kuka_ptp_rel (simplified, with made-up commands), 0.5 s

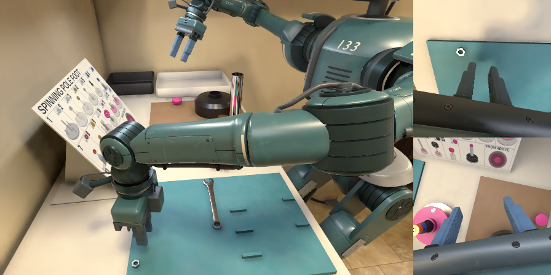R joints 126 72 -107 112 -81 74 15, 474 -303 273, 46 21 -86, 43 -90 1, 66. L joints 96 29 -114 63 -75 75 17, 587 235 56, -1 0 -100, -23 -97 0, 21. Torso joints 364. Base. Camera 517 580 477, -14 -85 -52, -99 16 0

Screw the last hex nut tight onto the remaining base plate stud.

L: PTP_REL {A1 -2.54, A2 -1.31, A3 0.59, A4 -8.62, A5 0.49, A6 0.30, A7 -7.25}
